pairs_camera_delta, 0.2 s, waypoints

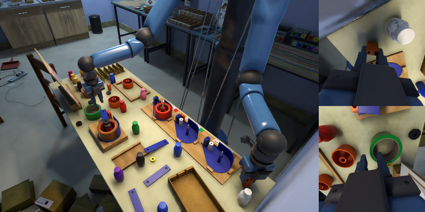R -333 -25 974, 1 75 66, -78 41 -46, 28. L 339 278 690, 0 75 66, -100 4 -4, 27. Base. Camera 694, 0 -75 -66

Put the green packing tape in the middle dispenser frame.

R: position x=+0 y=+1 z=+1 rotation rx=-0.1 ry=-0.3 rz=+0.3 | L: position x=+1 y=+0 z=+0 grip=-26 | base forward=+0 left=+0 turn_left=+0.0
